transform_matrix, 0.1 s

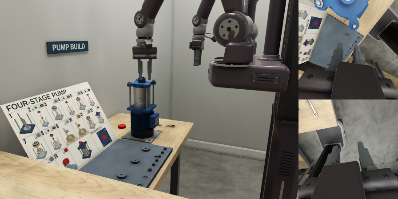R 287 -294 1043, 1 0 -100, 6 -100 0, 44. L 397 138 1024, 0 -1 -100, -91 -40 1, 26. Base. Camera -24 996 1180, 41 -88 -26, -91 -42 0
right matrix: 0.998 0.058 0.010 0.287 0.058 -0.998 0.003 -0.294 0.010 -0.003 -1.000 1.043; gripper: 0.044
left matrix: 0.404 -0.915 -0.002 0.397 -0.915 -0.404 -0.010 0.138 0.008 0.006 -1.000 1.024; gripper: 0.026
base: 0.000 0.000 0.000

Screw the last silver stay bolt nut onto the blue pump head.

right matrix: 0.998 0.058 0.010 0.287 0.058 -0.998 0.001 -0.294 0.010 -0.001 -1.000 1.043
left matrix: 0.607 -0.795 -0.005 0.373 -0.795 -0.607 -0.003 0.166 -0.001 0.006 -1.000 0.985
